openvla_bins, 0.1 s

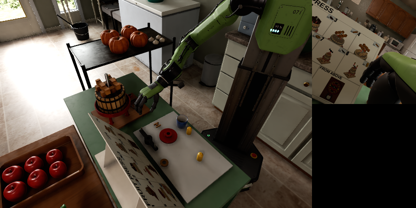R -47 30 857, -25 87 43, -79 7 -60, 51, tips 15 14 124, 23 79 125, 6 80 125, -10 40 66. Base. Camera 771, -2 -73 -68

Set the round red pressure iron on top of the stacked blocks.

143 138 132 139 135 122 135 128 128 128 128 128 128 128 128 128 128 128 128 128 128 128
